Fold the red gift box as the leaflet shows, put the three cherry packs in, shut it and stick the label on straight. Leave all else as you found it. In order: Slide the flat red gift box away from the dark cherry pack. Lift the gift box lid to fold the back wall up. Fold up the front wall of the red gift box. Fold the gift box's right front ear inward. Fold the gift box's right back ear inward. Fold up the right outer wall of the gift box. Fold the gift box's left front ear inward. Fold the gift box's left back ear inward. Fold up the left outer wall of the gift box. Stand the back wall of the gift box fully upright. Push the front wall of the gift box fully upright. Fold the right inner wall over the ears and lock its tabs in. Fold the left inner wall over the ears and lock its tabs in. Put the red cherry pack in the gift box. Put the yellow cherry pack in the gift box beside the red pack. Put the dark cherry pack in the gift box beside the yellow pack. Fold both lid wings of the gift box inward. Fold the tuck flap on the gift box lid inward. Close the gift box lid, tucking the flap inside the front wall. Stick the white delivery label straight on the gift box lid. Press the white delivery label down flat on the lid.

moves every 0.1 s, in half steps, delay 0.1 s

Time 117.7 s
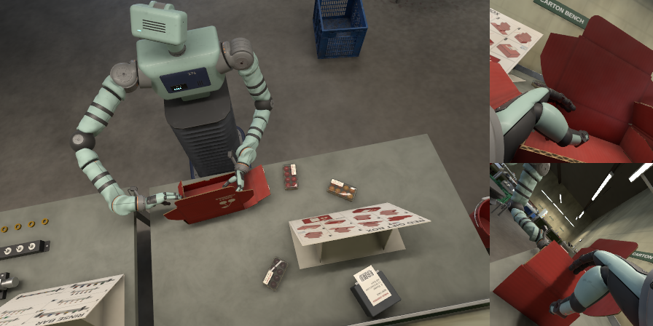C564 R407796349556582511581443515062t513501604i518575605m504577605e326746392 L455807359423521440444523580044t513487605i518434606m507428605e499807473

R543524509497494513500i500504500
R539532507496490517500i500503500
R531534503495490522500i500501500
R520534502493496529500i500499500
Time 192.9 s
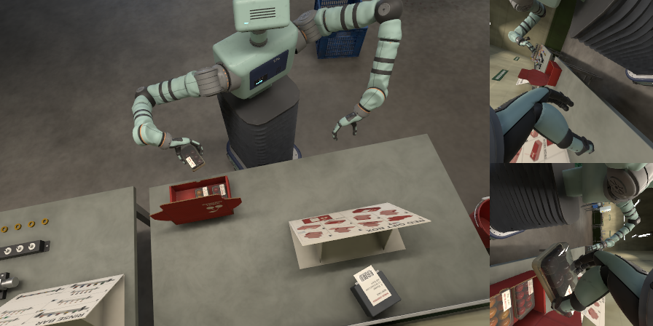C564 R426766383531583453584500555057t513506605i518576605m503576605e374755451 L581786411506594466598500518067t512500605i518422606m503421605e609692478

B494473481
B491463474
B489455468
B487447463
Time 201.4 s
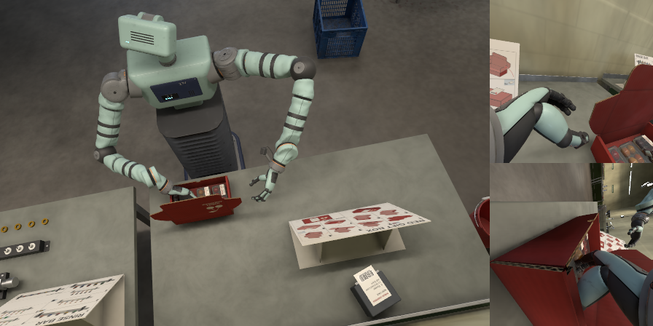C564 R412815350510583445599500517060t513504605i517577605m503577605e322788403 L486777350420557485480498598043t513489604i518433606m503433605e534712437

Rt500498500i500503500m500503500
Ri500502500
Ri500501500m500503500
Ri500499500
R498494501
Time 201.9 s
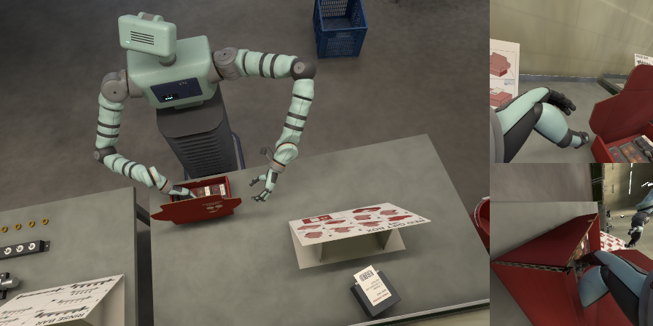C564 R412815350510583445599500517064t513503605i517579605m503580605e322788403 L486777350420557485480498598043t513489604i518433606m503433605e534711437

R500488503
R500460503t500498500m500499500
R495430504500502500500
R485406507509508495500t500498500m501498500
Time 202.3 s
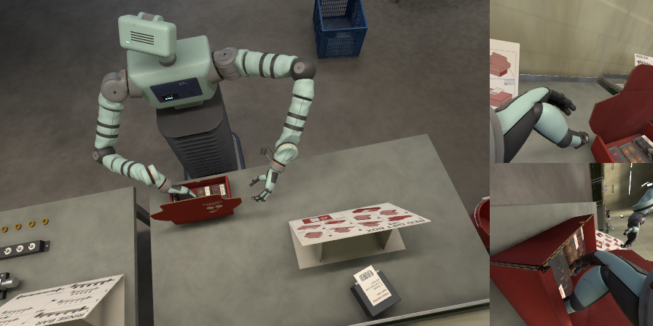C564 R411804350509583446599499515065t513501605i517578605m503580605e322785401 L486777350419557485480498598043t513489604i518433606m503433605e534711437

R472396507518518488500t500498500i500501500
R458420506529526479500
R449448503537534472500
R442466501540538470500
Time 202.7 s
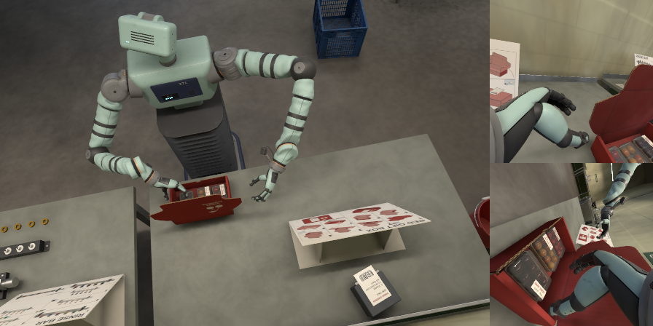C564 R403790351513591461599484495067t513500605i517579605m504579605e317782401 L486777350419557485480498598043t513489604i518433606m503433605e534712437

R440472503540536470500
R441474504541536471500
R441474504541538471500e478512536
R443476503540538473500
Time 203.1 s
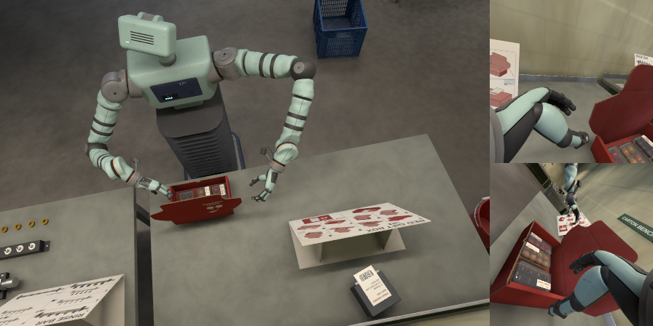C564 R389784353529595488584468457067t513500605i517579605m504579605e311785409 L486777350420557485480498598043t513489604i518433606m503433605e534711437

R442476501538536471500
R447478495538536471500
R455482486541536471500 L497496500
R464486472541536471500 L495496494
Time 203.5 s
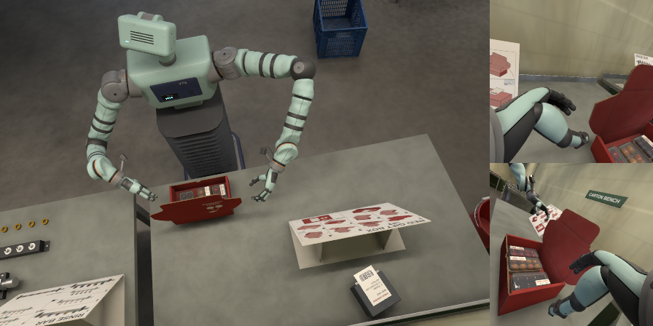C564 R379779351549587505561470426067t513500605i517579605m504579605e310789416 L486777349420557484480498598043t513489604i518433606m503433605e534711437

R474490462540538473500 L493498488
R481492451538538471500e537516485 L489498480
R484492443538538471500e576532476 L487496477
R489494439538538471500e615536467 L486496480
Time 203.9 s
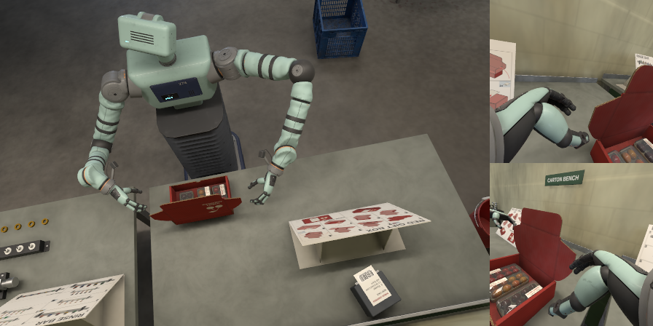C564 R375778339570571513531486406067t513500605i517579605m504579605e319793413 L483777345420557485480498598043t513489604i518433606m503433605e532712433

R496496439538536474500e627524463 L492496484
R517496439529526482500e614502456 L495498491
R536498442518518488500e591488456 L497498500500500500500
R529496466e554490474
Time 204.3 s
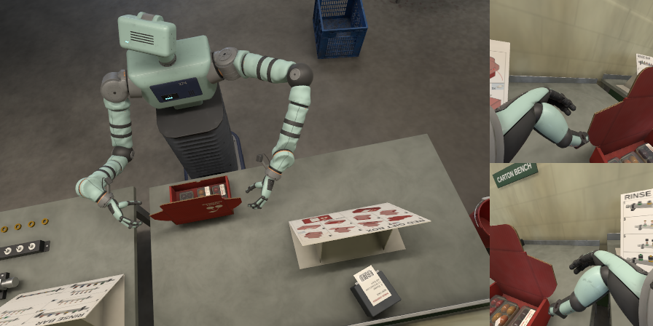C564 R379777327581557513514502401067t513500605i517579605m504579605e343795405 L482777343419557485480498598043t513489604i518433606m503433605e531712431

R511496491
R500496500498502501500
hold
hold
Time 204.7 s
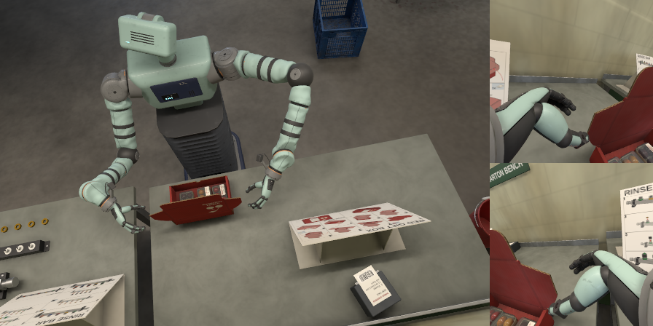C564 R380777326581557512512502401067t513500605i517579605m504579605e345795404 L482777343420557485480498598043t513489604i518433606m503433605e531712431

hold
hold
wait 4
R500492503496496501500
R503486503487492503500
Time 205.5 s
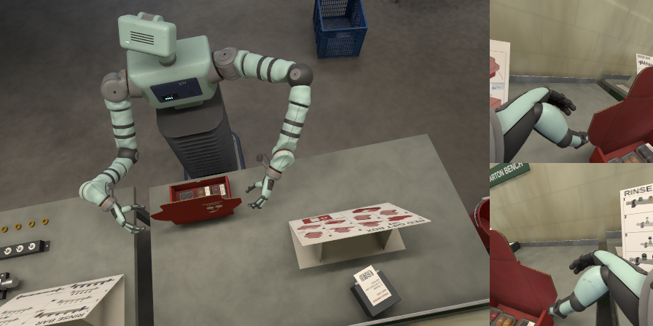C564 R380776326580558512515500401067t513500605i517579605m504579605e345795403 L483777343420557485480498598043t513489604i518433606m503433605e531712431

R506478501475488505500e489496496
R508470501465484505500e481494495
R511462504458480506500e478492495
R515454506450478505500e476492496
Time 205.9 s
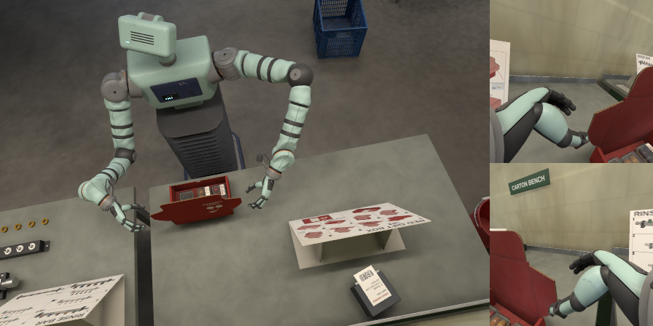C564 R382771326577564506526478406067t513500605i517579605m504579605e341793403 L483777343420557485480498598043t513489604i518433606m503433605e531712431

R519448508441476504500e472490494
R522442511434474505500e469488494
R525436515430474503500e465486492
R526432520426476498500e461484493
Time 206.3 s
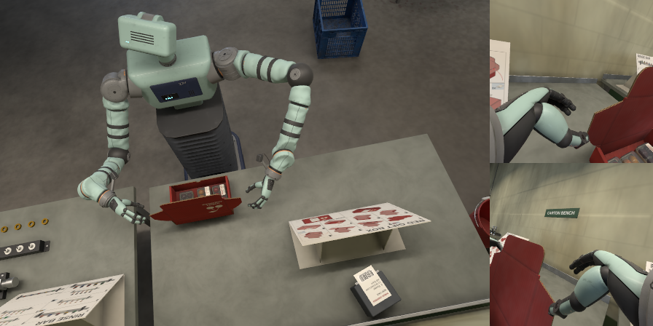C564 R387759327574566488543439433067t513500605i517579605m504579605e334791402 L482777343420557485480498598043t513489604i518433606m503433605e531712431

R525428524424478495500e458482496
R524424527426482491500e456478497
R523426528429488486500e453476497
R516430526434496482500e453474500
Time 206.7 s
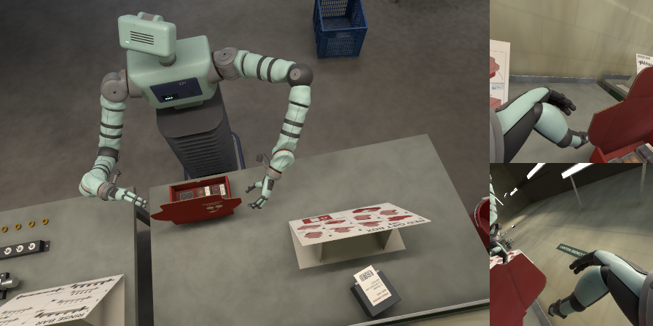C564 R393743331580549465545413482067t513500605i517579605m504579605e323786401 L482777343420557485480498598043t513489604i518433606m503433605e531712431

R507434518441506481500e453472500
R501444507451514481500e452468501
R492458494464524481500e453466502
R478470477484532480500e460470505
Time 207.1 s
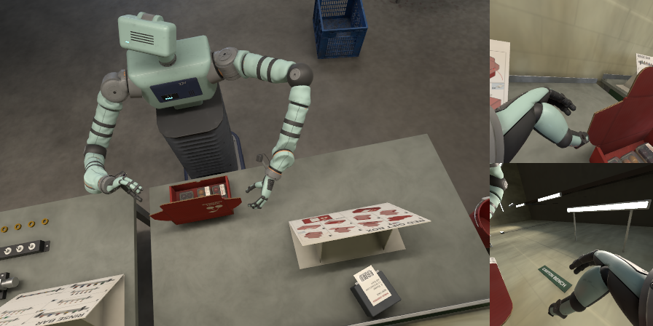C564 R394730332580521443533407513067t513500605i517579605m504579605e312779402 L482777343420557485480498598043t513489604i518433606m503433605e531712431

R467484463505534478500e470476504
R458502449520534481500e474478503
R455526442531538487500e477478503
R455552442540540498500e477478503
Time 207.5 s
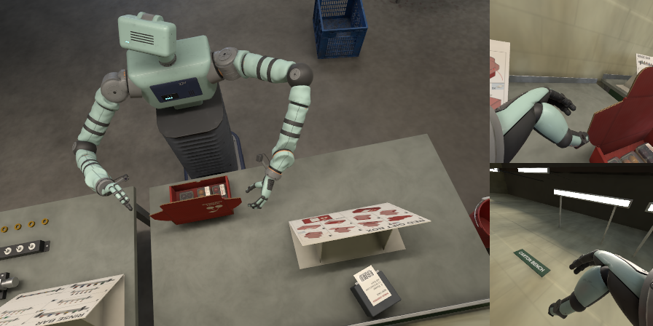C564 R385731320564520426522403493067t513500605i517579605m504579605e305773403 L482777343420557485480498598043t513489604i518433606m503433605e531712431

R454576447546538509500e478476505
R455598462554532518500e478476505
R457610479557526526500e478476505
R461612493560518523500e484480503
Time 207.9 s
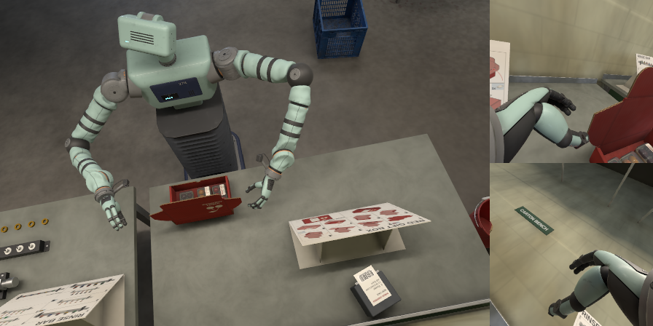C564 R373757311538560430528420447067t513500605i517579605m504579605e300768404 L482777343420557485480498598043t513489604i518433606m503433605e531712431

R471594503565512501500e494490499
R486570509568508475500e505504496
R497550513566504464500e512512495
R504538517561500460500e515514496
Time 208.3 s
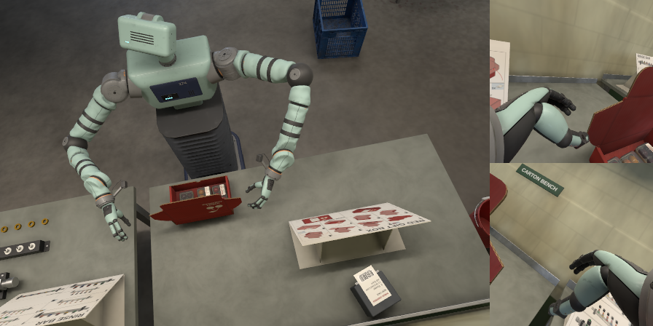C564 R371772313546579459516448416067t513500605i517579605m504579605e300769405 L482777343420557485480498598043t513489604i518433606m503433605e531712431

R509528524555498463500e513514497
R514520527550496464500e512514495 L498498504
R516512529545494466500e510512497
R514506527538494471500e509510498
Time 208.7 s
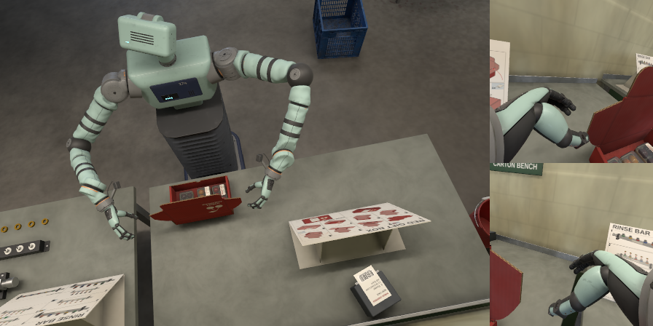C564 R374778320570571494509483402067t513500605i517579605m504579605e302772405 L482777343420557485480498598043t513489604i518433606m503433605e531712431

R513500525532494476500e510508497
R509496521525494480500e509508498
R508494516519494482500e509506498
R506496513515494487500e506504498
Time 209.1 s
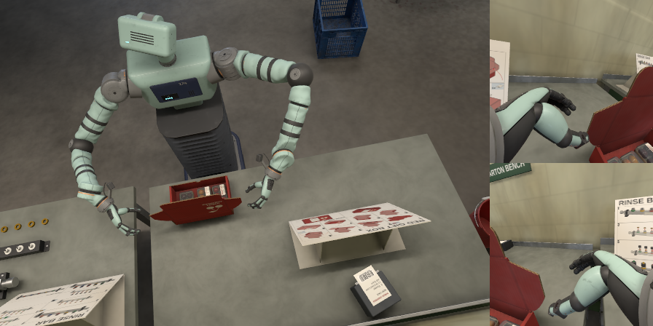C564 R377777324579561508511498401067t513500605i517579605m504579605e303773405 L482777343420557485480498598043t513489604i518433606m503433605e531712431

R503496510509496492500
hold
hold
R500496503500500500500
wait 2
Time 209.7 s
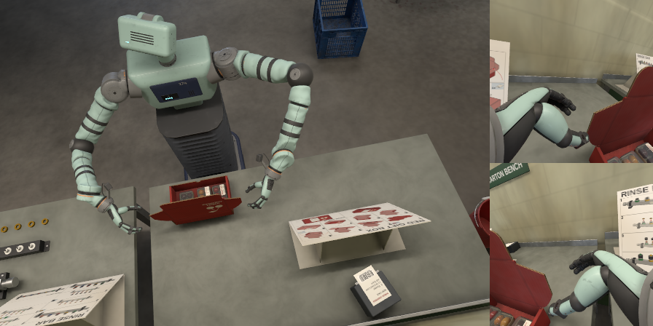C564 R377777325581558512513502401067t513500605i517579605m504579605e303773405 L482777343420557485480498598043t513489604i518433606m503433605e531712431

hold
hold
R501496504
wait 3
R525498505t500504500i500495500m500495500 L480496498t500495500i500505500m500505500
R552498509 L461496496
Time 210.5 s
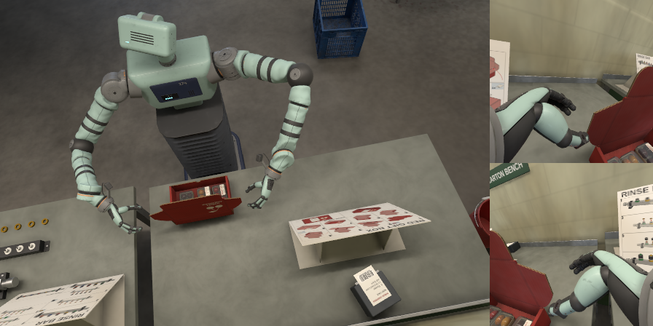C564 R378777325581558512513502401067t513500605i517579605m504579605e304774404 L482777343420557485480498598043t513488604i518434606m503433605e531713431

R554496510t500504500m500495500 L458498496t500495500i500506500m500505500
R543494509t500504500i500495500m500495500 L461498496t500496500i500507500m500505500
R530496509t500504500i500495500m500495500 L469496497t500496500i500507500m500505500
R521496506t500504500i500495500m500495500 L479496499t500496500i500507499m500505500
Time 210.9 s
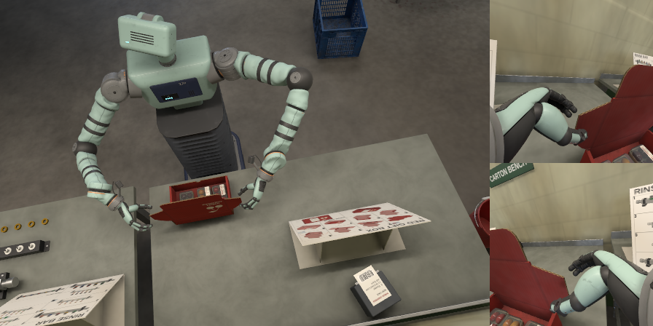C564 R389777327581558512513502401055t513505605i517573605m504572605e308775401 L473777341420558485480498598030t513483604i518441606m504439605e531716429

Rt500504500i500495500m500495500 L487496500t500496500i500507499m500505500
R503498503t500504500i500495500m500495500 Lt500496500i500506500m500505500
Rt500504500i500495500m500495500 L497498503t500496500m500505500
Rt500504500i500495500m500495500 Lt500495500i500505500m500505500
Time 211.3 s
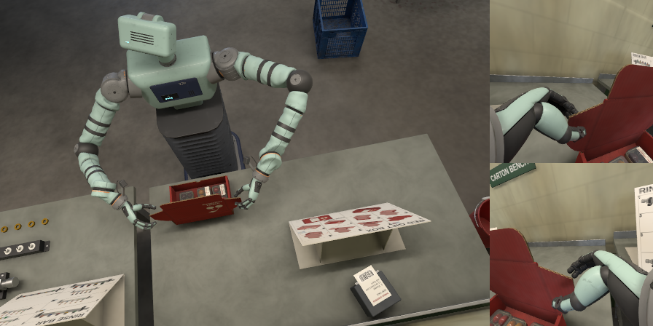C564 R391777327581558512513502401045t513509605i517566605m504566605e309775401 L471777341420557485480498598019t513478605i518449605m504446605e531718428

R500496503t500504500i500495500m500495500 Lt500495500i500506500m500505500
Rt500504500i500495500m500495500 Lt500495500i500506500m500505500
Rt500505500i500495500m500495500 Lt500495500i500506500m500505500
Rt500505500i500495500m500495500 Lt500495500m500505500
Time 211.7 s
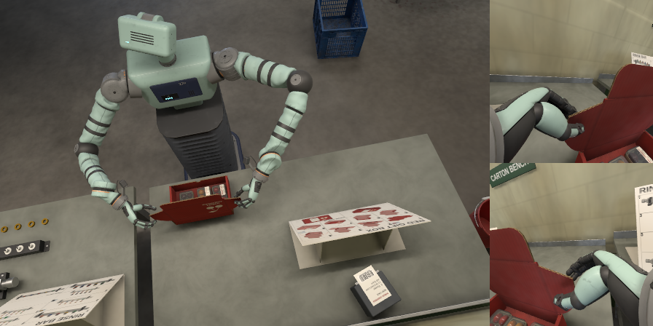C564 R391777327581558512513502401033t513514605i517560605m504559605e309775401 L471777341420557485480498598006t513472605i518456606m504452605e531718428

Rt500505500i500495500m500495500 Lt500495500m500505500
Rt500505500i500495500m500495500 Lt500498500m500503500
Rt499505500i500495500m500495500 Lt500494498i499506498m500501499
Rt499505500i500494500m500495500 Lt501488495i499510496m500502498
